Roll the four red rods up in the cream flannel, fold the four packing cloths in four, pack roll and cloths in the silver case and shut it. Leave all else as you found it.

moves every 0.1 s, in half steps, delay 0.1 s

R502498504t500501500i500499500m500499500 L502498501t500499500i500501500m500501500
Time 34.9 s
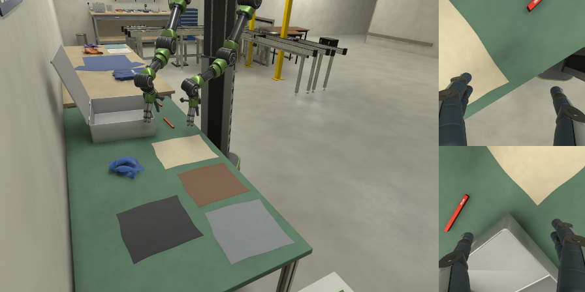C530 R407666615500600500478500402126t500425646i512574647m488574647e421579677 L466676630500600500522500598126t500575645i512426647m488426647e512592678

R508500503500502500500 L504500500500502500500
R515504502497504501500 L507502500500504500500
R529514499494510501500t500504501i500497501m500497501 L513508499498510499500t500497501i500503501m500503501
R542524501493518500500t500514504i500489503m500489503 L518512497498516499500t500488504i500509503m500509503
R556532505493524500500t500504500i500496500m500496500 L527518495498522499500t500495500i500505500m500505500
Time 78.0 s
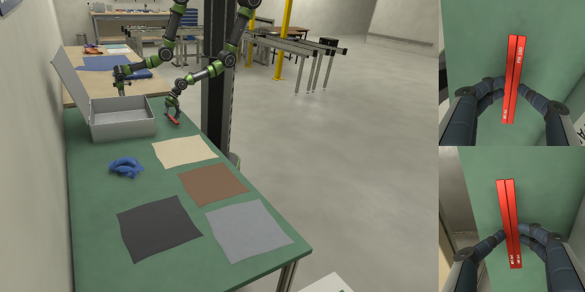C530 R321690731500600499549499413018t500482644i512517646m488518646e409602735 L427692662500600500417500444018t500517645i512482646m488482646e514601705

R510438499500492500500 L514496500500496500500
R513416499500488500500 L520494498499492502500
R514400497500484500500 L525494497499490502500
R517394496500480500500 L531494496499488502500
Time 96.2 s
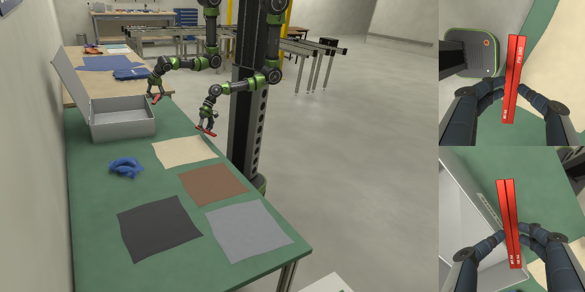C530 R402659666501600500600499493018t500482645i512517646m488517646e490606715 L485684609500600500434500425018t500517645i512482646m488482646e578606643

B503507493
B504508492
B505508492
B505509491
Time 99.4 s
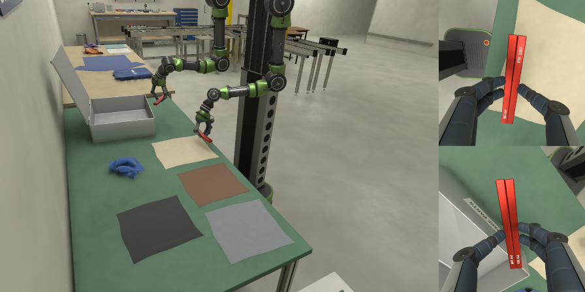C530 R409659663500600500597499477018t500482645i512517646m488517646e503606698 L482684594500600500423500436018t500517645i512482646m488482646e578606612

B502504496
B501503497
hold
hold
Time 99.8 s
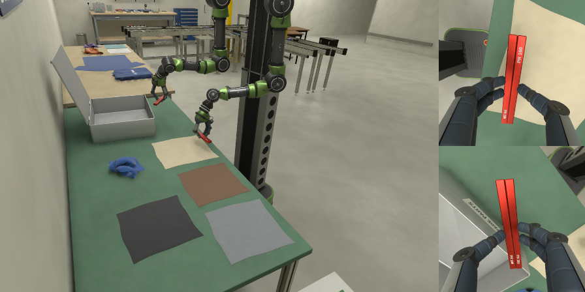C530 R409659663501600500597499476018t500482645i512517646m488517646e504606697 L481684593500600501422500437018t500517645i512482646m488482646e578606611

B501501499
B502503497
B502504496
B502505495
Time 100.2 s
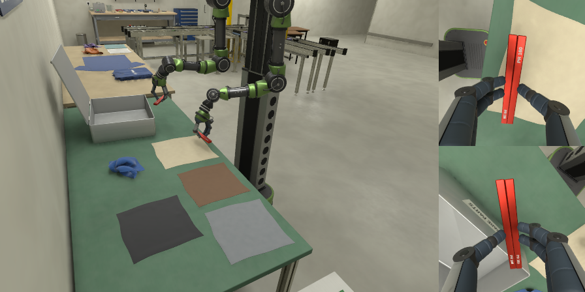C530 R409659663501600500597499476018t500482645i512517646m488517646e504606696 L481684593500600500422500437018t500517645i512482646m488482646e578606609

B503507494
B504508492
B505508492
B505508491
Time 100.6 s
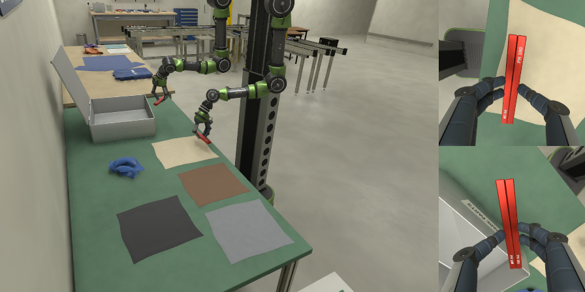C530 R410659663501600500596499474018t500482645i512517646m488517646e505606694 L480684591500600500421500439018t500517645i512482646m488482646e578606605

B505509491
B504509491
B504509491
Rt500517494 B505509491
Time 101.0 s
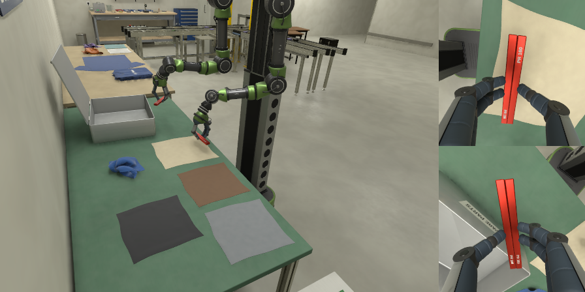C530 R411659662501600500596499471018t500482645i512517646m488517646e507606691 L479684588500600501419500441018t500517645i512482646m488482646e577606600

B505509491
B504508492
Rt500518493m500483493 B503507493
B503506494
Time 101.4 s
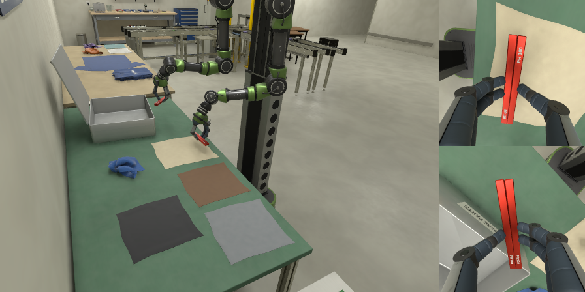C530 R412659661501600500595499469018t500481645i512516646m488517646e509606688 L478684586500600501418500443018t500517645i512482646m488482646e576606595

B503505495
B502503496
B501502497
hold
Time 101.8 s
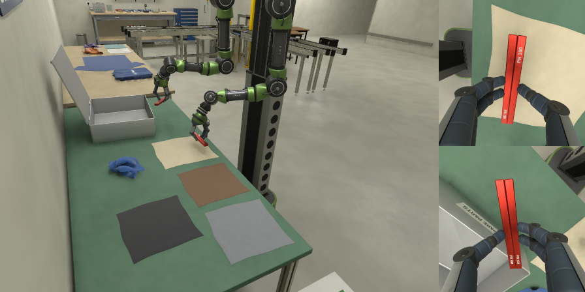C530 R412659661500600500595499467018t500481645i512516646m488517646e510606686 L478684585500600501417500445018t500517645i512482646m488482646e576606593

B501502499
B502503498
B503505495
B504508492
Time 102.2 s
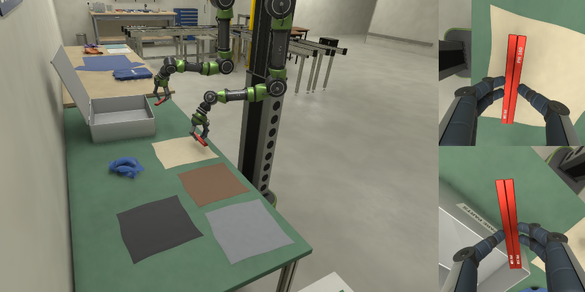C530 R412659661501600499594499467018t500481645i512516646m488517646e510606685 L477684585500600500416500445018t500517645i512482646m488482646e576606592

B505510490
B506512488
B507513487
B507514486
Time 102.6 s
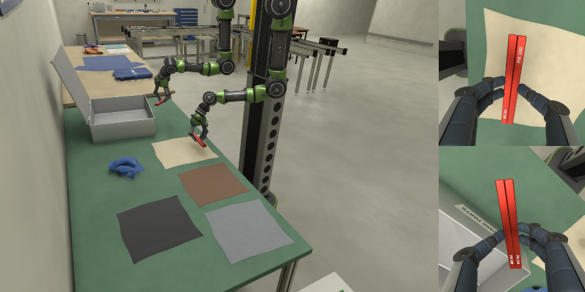C530 R414659660501600500593499464018t500481645i512516646m488517646e512606681 L476684582500600500415500448018t500517645i512482646m488482646e574606585

B507514486
B507514486
B507513486
B507512487
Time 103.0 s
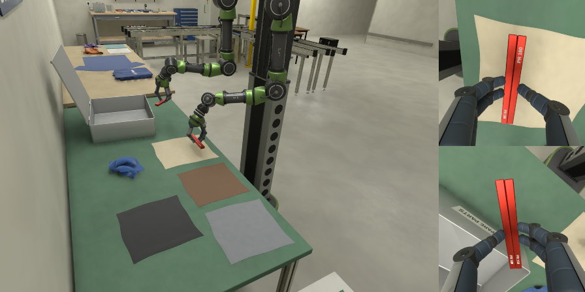C530 R415659659500600500592499460018t500481645i512516646m488517646e514606676 L474684578500600501413500451018t500517645i512482646m488482646e573606578

B506511489
B505510491
B504507493
B502504495
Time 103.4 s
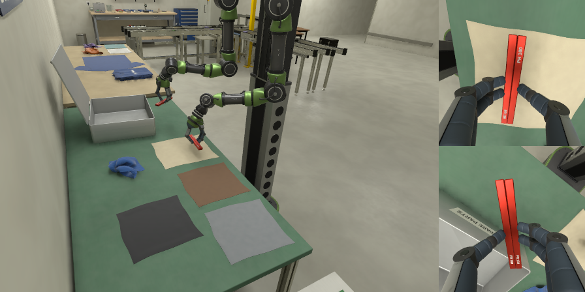C530 R416659658500600500590499457018t500481645i512516646m488517646e516606672 L472684575500600501411500454018t500517645i512482646m488482646e571606572

hold
hold
hold
hold
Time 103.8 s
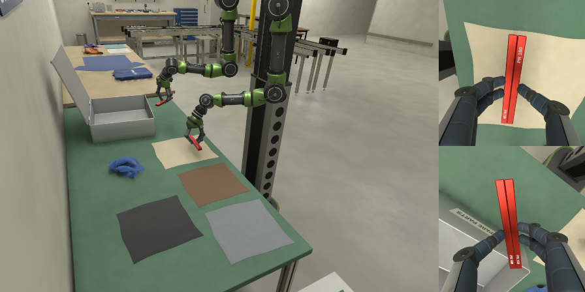C530 R416659659500600500590499456018t500481645i512516646m488517646e516606672 L472684575500600500411500455018t500517645i512482646m488482646e571606572

hold
hold
Rt500519492
hold
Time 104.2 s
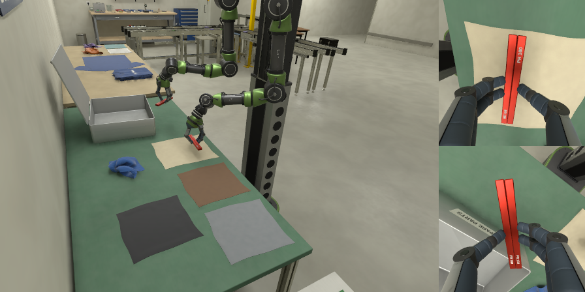C530 R416659659500600500590499456018t500481645i512516646m488517646e516606672 L472684575500600501411500455018t500517645i512482646m488482646e571606572

hold
hold
hold
hold
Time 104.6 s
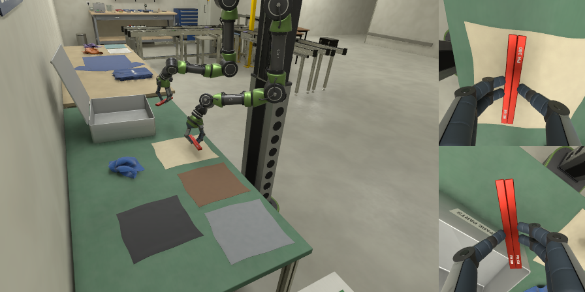C530 R416659659500600500590499456018t500481645i512516646m488517646e516606672 L472684575500600501411500455018t500517645i512482646m488482646e571606572

hold
Rm500484494
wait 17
Lm500515495
hold
hold
hold
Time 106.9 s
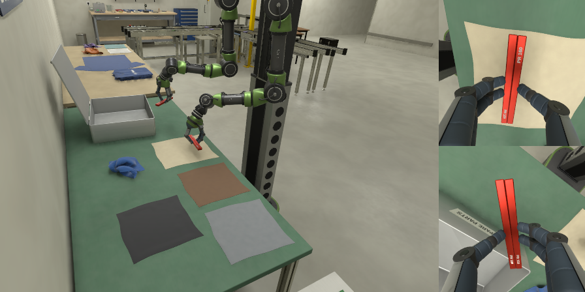C530 R416659659500600500590499456018t500481645i512516646m488517646e516606672 L472684575500600500411500455018t500517645i512482646m488481646e571606572

hold
R505500496500498500500 L498502503
R508504491500494500500 L496506507
R515508484500488500500 L491514514500498500500
R522514476500482500500 L488520519
R529518469500474500500 L483524523
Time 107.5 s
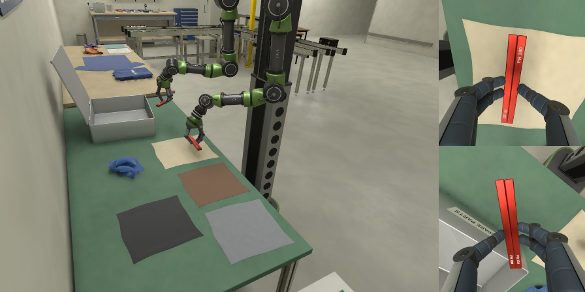C530 R418660657501600500592499460018t500481645i512516646m488517646e517606673 L471685577500600500411500454018t500517645i512482646m488481646e568606572

R533520462499470502500 L482528524500498500500
R537524457499466502500 L481530526
R540526455499464502500 L482530524500498500500
R542528453500462500500i500484494 L484528521499498502500
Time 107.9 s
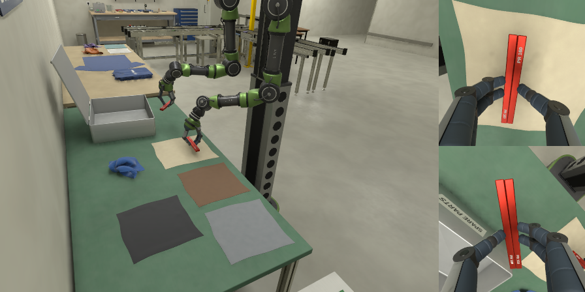C530 R423664651500600500597500477018t500481645i512516646m488517646e522605675 L468690581500600500411500453018t500517645i512482646m488481646e563607573

R543528451500462500500 L489524517
R540528452500464500500 L493520512
R538526455500466500500 L496516507
R534522460500470500500 L498512503
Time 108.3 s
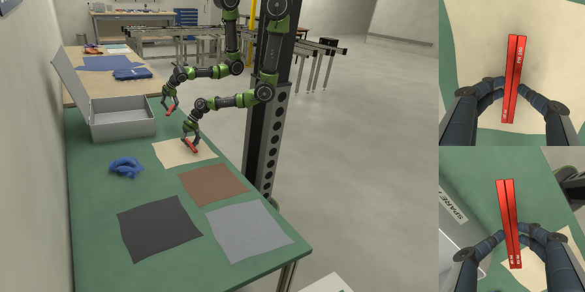C530 R429669643500600500600500498018t500482645i512517646m488517646e525605678 L466695583500600500412500453018t500517645i512482646m488481646e559607574

R530518467498474499500 L499510502
R523514474497480501500 L499508502
R518510483499486502500 L501506503
hold
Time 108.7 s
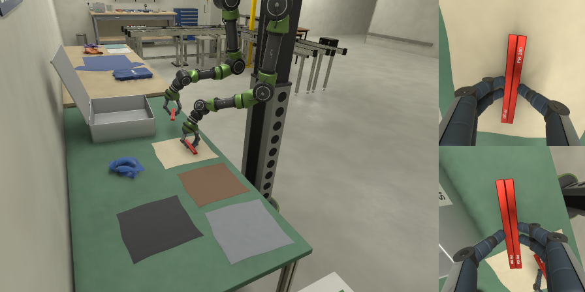C530 R434672637500600500599500512018t500482645i512517646m488517646e527604680 L465697584500600500412500453018t500517645i512482646m488481646e558607574

R507500497500496500500
R503498499
hold
hold
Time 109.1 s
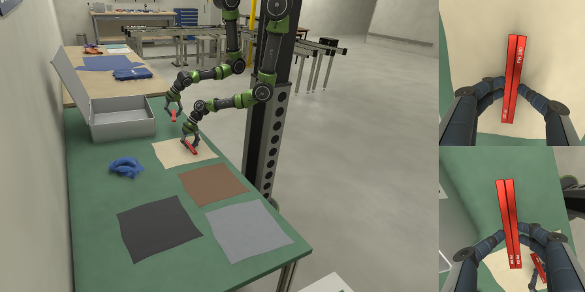C530 R435673636500600500599500515018t500482645i512517646m488517646e527604680 L465697584500600500412500453018t500517645i512482646m488481646e558606574

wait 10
Lm500516494
hold
hold
hold
hold
hold
hold
Rt500519492
hold
hold
hold
hold
hold
hold
hold
hold
hold
Lt500484493i500515494m500514495
Lt500493498i500507498m500507498
Lt500501500i500499500m500499500
Lt500502500i500498500m500498500
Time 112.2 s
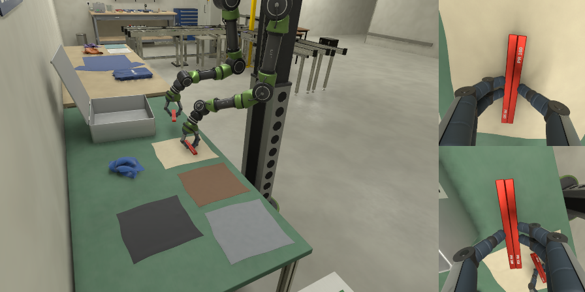C530 R434673636500600500599500515018t500482645i512517646m488517646e527604680 L465697584500600500412500453020t500518645i512481646m488481646e558607574

Lt500502500i500497500m500497500
Lt500503500i500497500m500496500
Lt500507500i500495500m500494500
L503500499m500496500
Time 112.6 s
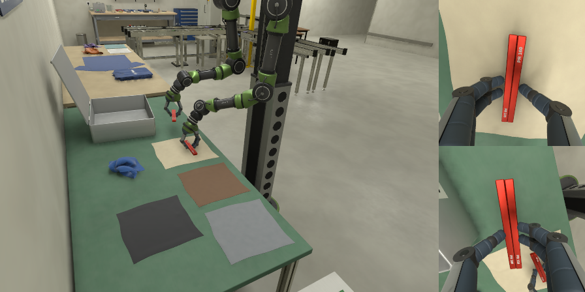C530 R434673636500600500599500515018t500482645i512517646m488517646e527604680 L465697584499600500412500453028t500522645i512478646m488477646e558606574

hold
Li500498500
hold
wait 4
L503490499
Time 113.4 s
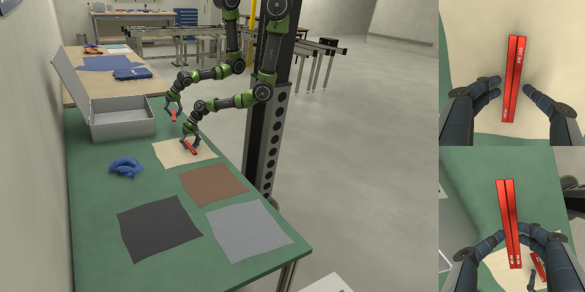C530 R434673636500600500599500515018t500482645i512517646m488517646e527604680 L465697584500600500412500453035t500527645i512474646m488474646e558607574

L504482498
L505472496
R503498499 L509468494
R507500493500498500500 L514472490
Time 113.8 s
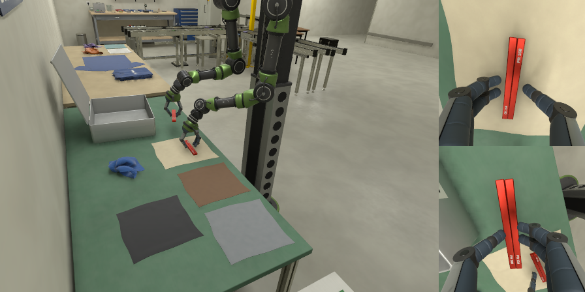C530 R434673636500600500599500515018t500482645i512517646m488517646e527604680 L465694583499600500412500453035t500527645i512474646m488474646e560607573

R513502482500496500500 L521478485
R521506466500492500500 L533482478
R531510451500490500500 L543484473
R540516433500486500500 L555486466
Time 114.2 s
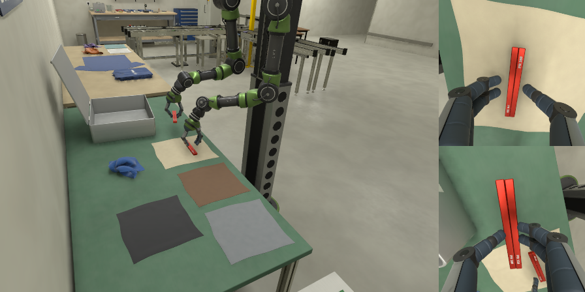C530 R437674632500600500598500518018t500482645i512517646m488517646e526604682 L470690580500600500412500453035t500527645i512474646m488474646e566606572

R548520419500484500500 L562488461
R555524409500480500500 L569488458
R559526402498480499500 L574488457
R562528397498478499500 L575490455
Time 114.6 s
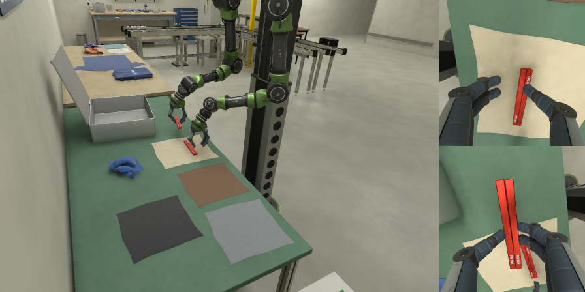C530 R445678617500600501596500528018t500482645i512517646m488517646e521605683 L481688573499600500412500453035t500527645i512474646m488474646e578605571

R563530396498478499500 L575490455
R562530397500478500500 L573492459
R559530402498480499500m500485494 L569494461
R554528411498482499500 L562494466
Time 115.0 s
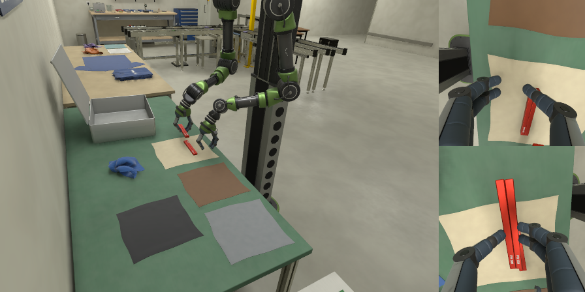C530 R456683600500600501592500540018t500482645i512517646m488517646e513606680 L493687566499600500412500453035t500527645i512474646m488474646e590602572

R548528419498484499500 L551494471
R539526435 L540496478
R531524451498492499500 L527498484
R521520466 L517498492
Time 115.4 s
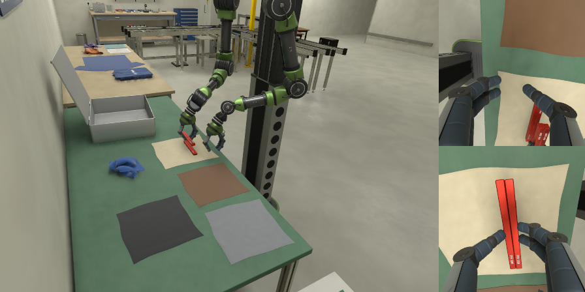C530 R463688588500600500588500547018t500482645i512517646m488517646e509607673 L500686562499600500412500453035t500527645i512474646m488474646e596600575

R515518476 L507498497
R511518483
R509516486
R506514490
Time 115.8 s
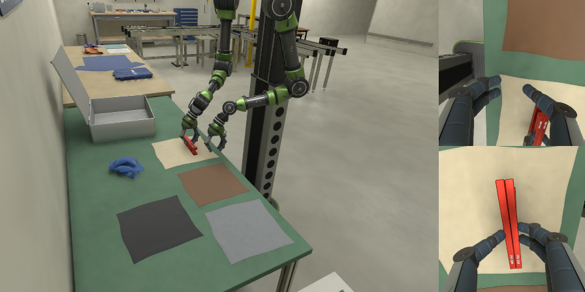C530 R465691585501600500588499548018t500482645i512517646m488517646e508607670 L501686561499600500412500453035t500527645i512474646m488474646e597599576

R504510493
R504506498
hold
hold
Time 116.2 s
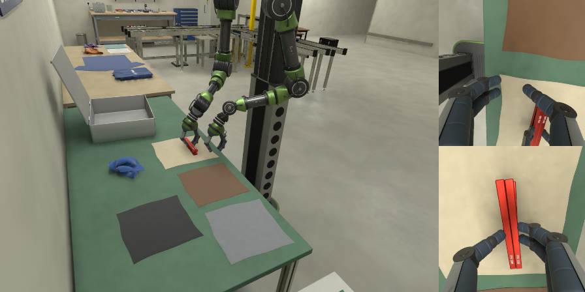C530 R465693584501600500588500548018t500482645i512517646m488517646e507607668 L501686561499600500412500453035t500527645i512474646m488474646e597599576

hold
hold
hold
R499500502 L501500503
hold
hold
hold
R501498503
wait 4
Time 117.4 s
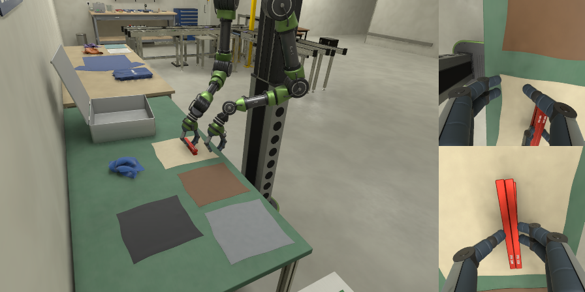C530 R465693584501600500588499548018t500482645i512517646m488517646e507607668 L501686561499600500412500453035t500527645i512474646m488474646e597599576

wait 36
Rm500485495
hold
hold
Rt500519492
hold
hold
hold
Rm500484494
hold
hold
R500500500
R502502501500502500500
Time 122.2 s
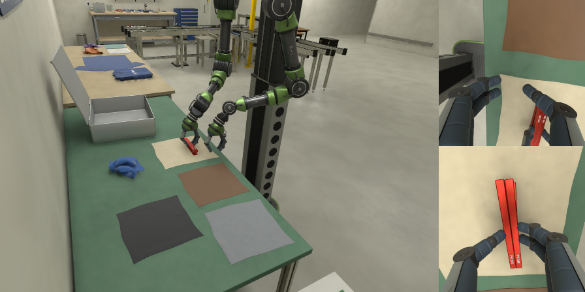C530 R465693584501600500588499548018t500482645i512517646m488517646e507607668 L501686561499600500412500453035t500527645i512474646m488474646e597599576

R502504501500504500500
R502504501499506502500
R502504501
R502502501500504500500
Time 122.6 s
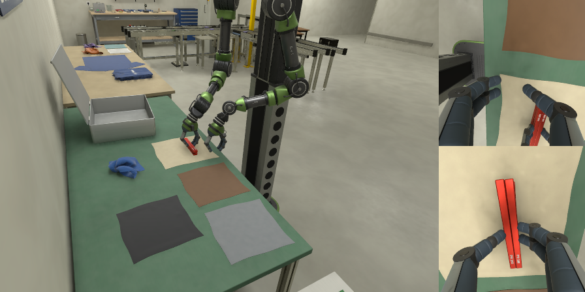C530 R465694584500600500589500545018t500482645i512517646m488517646e507607668 L501686561499600500412500453035t500527645i512474646m488474646e597599576

hold
R502500501500502500500t500515494i500488495m500488495
Rt500505499i500496499m500496499
Rt500499500i500501500m500501500
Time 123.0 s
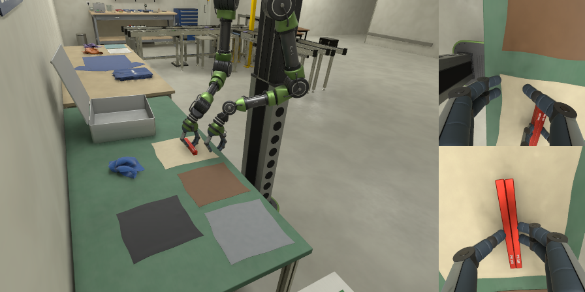C530 R465694584500600500590500544018t500482645i512517646m488518646e507607668 L501686561499600500412500453035t500527645i512474646m488474646e597599576

Rt500498500i500502500m500502500
R501498503t500497500i500503500m500503500
Rt500496500i500504500m500504500
Rt500494500i500506500m500506500
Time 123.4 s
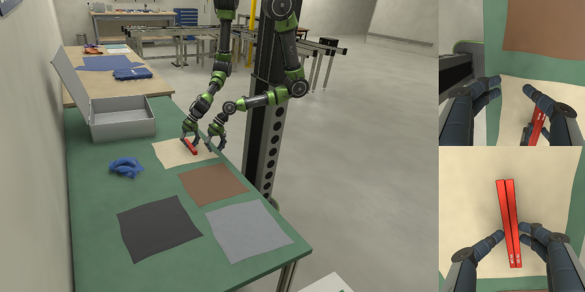C530 R465694584500600500590500544025t500478645i512520646m488521647e507607668 L501686561499600500412500453035t500527645i512474646m488474646e597599576

hold
Ri500504500
hold
hold
hold
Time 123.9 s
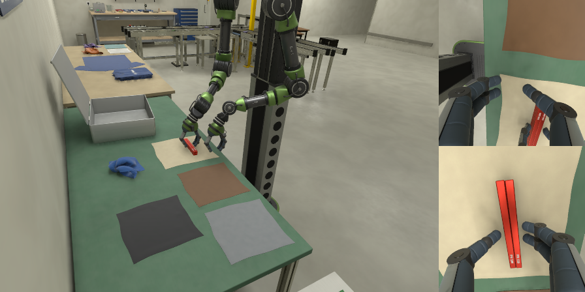C530 R465694584500600500590500544035t500473645i512526646m488526647e507607668 L501686561499600500412500453035t500527645i512474646m488474646e597599576

R502490501
R501480503
R502474504502500501500
R503474507
R503482514
